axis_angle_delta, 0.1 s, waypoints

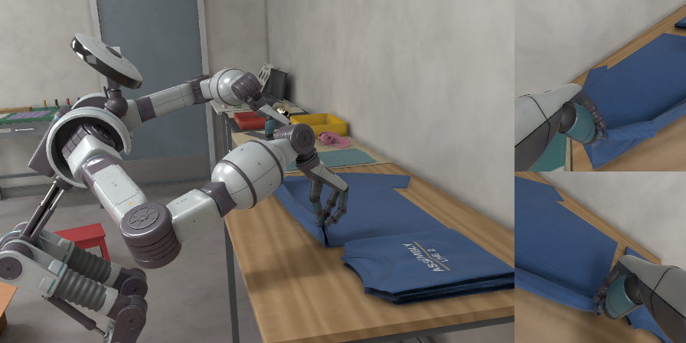R 734 -467 79, -14 1 -99, 99 -6 -14, 0, tips 19 48 153, 30 57 153, 5 63 154. L 721 26 164, -9 0 -100, -100 0 9, 0, tips 20 -50 154, 28 -67 155, 6 -63 154. Base. Camera 310 -1713 608, 18 94 -28, 98 -20 -5

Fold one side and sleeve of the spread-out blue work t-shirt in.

right position: 1.6 0.1 -0.4; rotation: 0.06 0.84 -0.54 5.3; thumb: 0.7 3.5 -1.7; index: -0.1 -2.1 -1.1; middle: 0.1 -1.2 -0.7
left position: 5.0 -0.1 -0.3; rotation: 0.01 0.76 -0.65 5.7; gripper: 0.1; thumb: 0.5 -3.7 -1.8; index: 0.1 2.4 -1.1; middle: 0.1 1.1 -0.6
base: 0.0 0.0 0.0
